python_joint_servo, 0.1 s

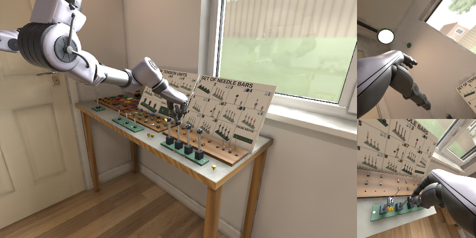R joints -33 -5 106 -45 -54 76, 257 -331 151, 7 -3 -100, 53 -85 6, 0, tips 15 42 125, 21 53 126, 5 44 68, -12 41 61, -27 38 55. L joints -58 15 135 1 28 -1, 288 257 449, 92 -15 -37, -34 20 -92, 96, tips 15 12 123, 26 -105 124, 5 -106 125, -16 -106 122, -40 -102 103. Torso joints 771. Base. Camera -446 -621 434, 87 35 -35, 38 -92 1
right.servo_j([-0.575, -0.091, 1.848, -0.785, -0.935, 1.330])
right.gripper.move(0.000)
right.move_thumb(0.015, 0.042, 0.125)
right.move_index(0.021, 0.053, 0.126)
right.move_middle(0.005, 0.044, 0.068)
right.move_ring(-0.012, 0.041, 0.061)
right.move_little(-0.027, 0.038, 0.055)
left.servo_j([-1.006, 0.255, 2.357, 0.009, 0.496, -0.010])
left.gripper.move(0.096)
left.move_thumb(0.015, 0.012, 0.123)
left.move_index(0.026, -0.105, 0.124)
left.move_middle(0.005, -0.106, 0.125)
left.move_ring(-0.016, -0.106, 0.122)
left.move_little(-0.040, -0.102, 0.103)
torso.move(0.771)
base.move(0.000, 0.000, 0.000)

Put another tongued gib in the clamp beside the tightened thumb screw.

right.servo_j([-0.571, -0.091, 1.839, -0.788, -0.931, 1.334])
right.move_thumb(0.017, 0.047, 0.124)
right.move_index(0.021, 0.048, 0.124)
right.move_ring(-0.011, 0.041, 0.062)
right.move_little(-0.027, 0.039, 0.055)
